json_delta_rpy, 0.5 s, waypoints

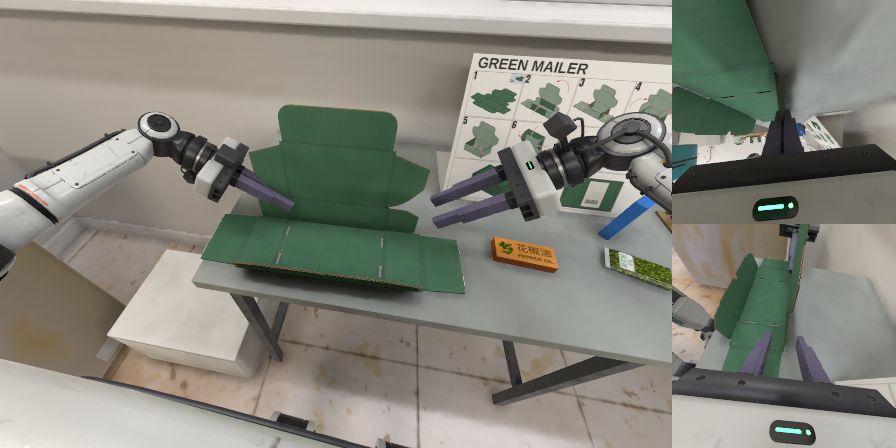R 528 -102 89, -5 77 -64, 100 6 0, 46. L 517 198 57, 4 -85 -53, 100 6 -1, 3. Base. Head 12 50. Camera 145 16 464, 63 14 -76, 21 -98 0

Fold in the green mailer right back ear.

{"right": {"position": {"x": 40.3, "y": 42.6, "z": -47.0}, "rotation": {"roll": 9.6, "pitch": 0.2, "yaw": -0.3}}, "left": {"position": {"x": -0.2, "y": 0.2, "z": -3.0}, "rotation": {"roll": 0.1, "pitch": 0.0, "yaw": 0.0}, "grip": 0.00}}
